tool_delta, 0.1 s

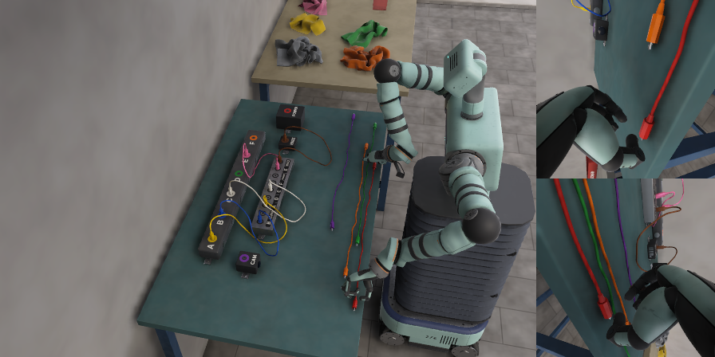R 346 1384 1517, 12 82 56, -97 -2 24, 12, tips 14 23 90, 15 57 91, 6 37 62. L 195 1384 895, -16 82 -55, 97 3 -23, 12, tips 14 -22 90, 14 -56 92, 6 -37 62. Base. Camera 2275, -4 69 72, 100 5 0

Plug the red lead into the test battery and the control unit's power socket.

R504500507500501499501t500500500i500500500m500500499 L505500506500499501500t500500500i500500500m500500500 B500500500
